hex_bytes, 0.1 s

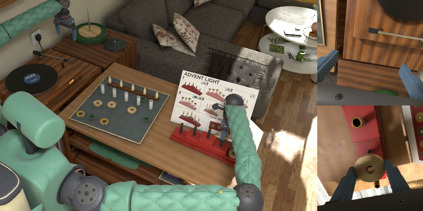R 402 1206 1095, 0 100 0, 46 0 89, 50. L -481 1071 1708, 0 100 0, -87 0 49, 110. Camera 1361, 4 69 73, 100 -6 0

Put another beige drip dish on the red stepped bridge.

7FD808834800800800A0B800800800800800800000
